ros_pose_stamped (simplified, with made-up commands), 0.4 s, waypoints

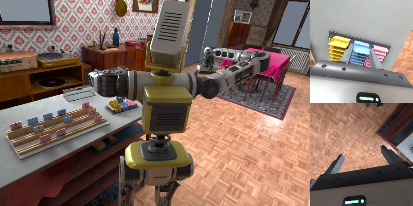R 350 -356 270, 0 0 -100, 0 100 0, 110. L 566 150 59, -3 6 -100, 52 -85 -7, 47. Base. Camera -728 207 684, 87 -21 -44, -19 -98 10
right_pose: {position: {x: 0.3497, y: -0.3560, z: 0.2703}, orientation: {x: 0.001, y: 1.000, z: 0.000, w: 0.000}}
right_gripper: {position: 0.1100}
left_pose: {position: {x: 0.5663, y: 0.1497, z: 0.0586}, orientation: {x: -0.963, y: -0.268, z: 0.006, w: 0.033}}
left_gripper: {position: 0.0473}
base: {forward: 0.0000, left: 0.0000, turn_left: 0.000}

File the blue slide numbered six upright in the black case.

right_pose: {position: {x: 0.3498, y: -0.3560, z: 0.2703}, orientation: {x: 0.001, y: 1.000, z: 0.000, w: 0.000}}
left_pose: {position: {x: 0.5657, y: 0.1510, z: 0.0511}, orientation: {x: -0.964, y: -0.267, z: -0.001, w: 0.003}}
left_gripper: {position: 0.0425}
